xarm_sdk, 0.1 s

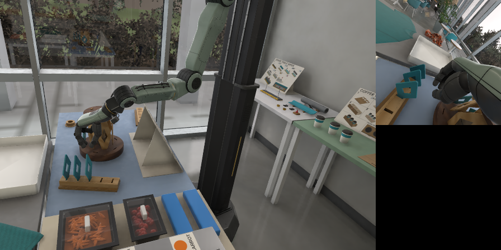R 680 25 915, 9 -7 -99, 86 -50 11, 9, tips 19 42 149, 31 70 150, 8 70 149, -13 49 79. Base. Camera 869 970 1486, -53 -73 -44, -84 54 11
arm.set_servo_cartesian([679.5, 25.4, 915.0, 173.8, 0.8, 59.5])
arm.set_gripper_position(64)
arm.move_thumb(19.0, 42.2, 148.6)
arm.move_index(30.6, 70.0, 149.6)
arm.move_middle(8.3, 70.0, 149.4)
arm.move_ring(-13.4, 48.6, 79.4)
base.move(0.0, 0.0, 0.0)

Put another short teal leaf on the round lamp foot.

arm.set_servo_cartesian([675.2, 59.7, 940.0, 175.1, -9.0, 59.2])
arm.set_gripper_position(65)
arm.move_thumb(19.0, 42.3, 148.6)
arm.move_index(30.6, 69.9, 149.7)
arm.move_ring(-13.4, 48.6, 79.5)
